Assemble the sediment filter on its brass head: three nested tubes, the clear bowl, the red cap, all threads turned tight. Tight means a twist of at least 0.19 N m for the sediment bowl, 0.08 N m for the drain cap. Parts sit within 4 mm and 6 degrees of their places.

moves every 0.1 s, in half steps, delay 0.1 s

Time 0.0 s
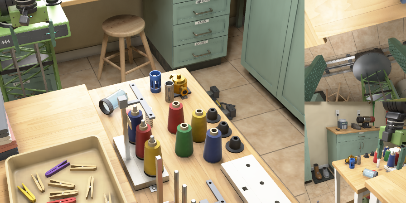C537 R402673559500600500407500464104e367534639

hold
B500503505
B500512519
B500524536
B501535551
B503542561
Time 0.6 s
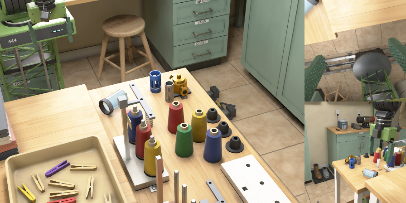C537 R425673570500600500410500456104e383534646

B504543565
B506541562
B507534552
B506525538
B504513522
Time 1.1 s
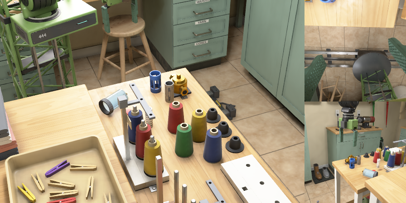C537 R475673599499600500421499438104e417534664

hold
hold
hold
hold
hold
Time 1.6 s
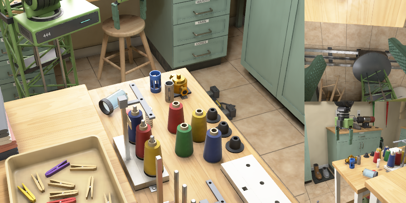C537 R477673600500600500422500437104e419534665

hold
R508510473500504500460
R518520445500506500460
R526530422500508500460
R529532412500510500460
R528536406500512500465
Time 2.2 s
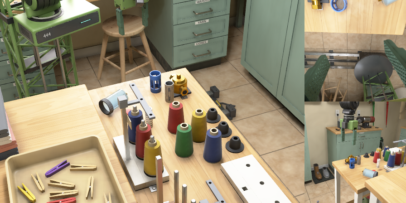C537 R481676590500600500420500440083e423538657

R528540406500512500500
R525538408497510499500
R522544407497510499500
R518548408500512500500
R515548410500512500500
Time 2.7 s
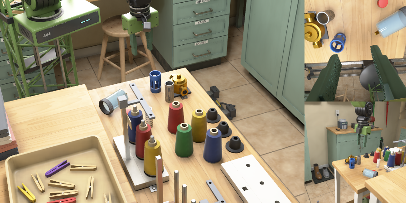C537 R489688562500600500413500450048e434556633

R512550409499510498500
R510552409497510499500
R507554411498510501500
R506554415500510500500
R503556429499510498500
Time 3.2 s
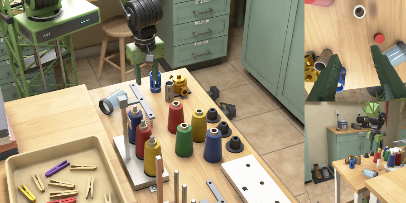C537 R492700540500600501409500458048e439570618

R503554449497510499500
R502532473
hold
hold
hold
